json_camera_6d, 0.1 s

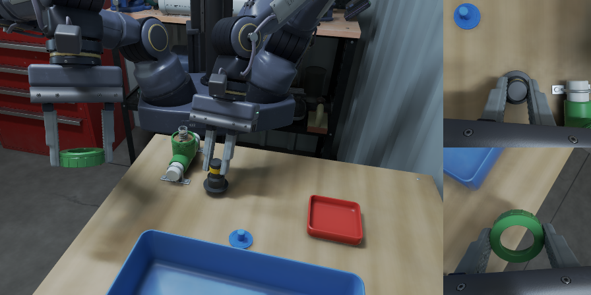R -193 11 476, 0 99 15, -92 6 -39, 56. L -10 33 615, -16 97 19, -94 -21 27, 22. Camera 433, 2 -82 -57
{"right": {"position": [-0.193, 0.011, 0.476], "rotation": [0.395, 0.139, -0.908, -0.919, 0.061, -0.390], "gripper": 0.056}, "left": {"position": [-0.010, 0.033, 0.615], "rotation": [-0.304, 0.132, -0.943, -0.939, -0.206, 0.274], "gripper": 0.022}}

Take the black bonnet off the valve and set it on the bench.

{"right": {"position": [-0.193, 0.011, 0.475], "rotation": [0.395, 0.139, -0.908, -0.919, 0.061, -0.390], "gripper": 0.047}, "left": {"position": [-0.010, 0.039, 0.620], "rotation": [-0.301, 0.133, -0.944, -0.940, -0.206, 0.271], "gripper": 0.000}}
